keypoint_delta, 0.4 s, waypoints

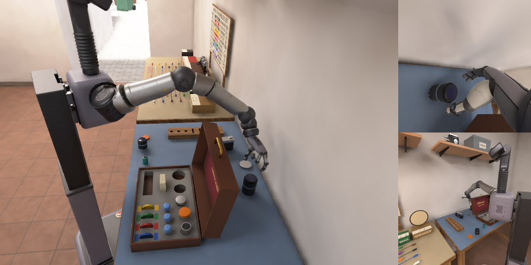R 252 664 780, -19 97 -17, 69 1 -73, 70, tips 12 -2 104, 20 81 105, 6 80 105, -9 34 55. Base. Camera 803, 2 56 83, 100 -4 0

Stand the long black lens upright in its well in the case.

R506519481506500505485498499t500501500i500500500m500500500r500500500 B500500500
